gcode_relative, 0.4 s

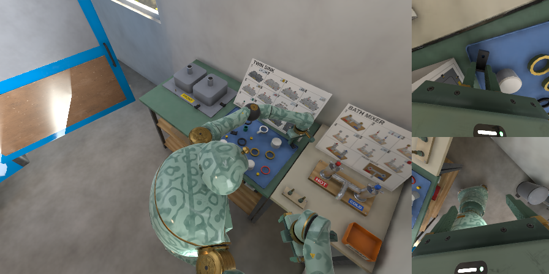R 366 -190 291, 0 0 -100, 0 -100 0, 110. L 661 337 47, 0 0 -100, -98 -18 -1, 21. Base. Camera 92 -250 1067, 4 56 -83, 99 -12 -3

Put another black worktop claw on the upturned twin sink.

T2 G91 G1 X-72.3 Y57.6 Z38.1 A-0.1 B0.0 C18.7 S12.8
